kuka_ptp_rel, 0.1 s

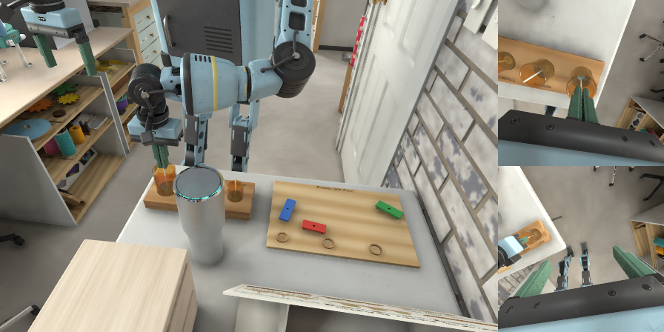R joints 97 38 -88 107 91 -92 70, 418 -155 332, 0 0 -100, 0 -100 0, 110. L joints 60 18 -71 85 55 -91 73, 444 70 127, 1 -1 -100, 22 -97 1, 1. Torso joints 520. Base. Camera 915 471 620, -71 -26 -65, -35 94 2

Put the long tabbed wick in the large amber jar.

L: PTP_REL {A1 -0.01, A2 -0.03, A3 0.00, A4 -0.08, A5 -0.02, A6 0.04, A7 -0.04}
L: GRIP(0.2)
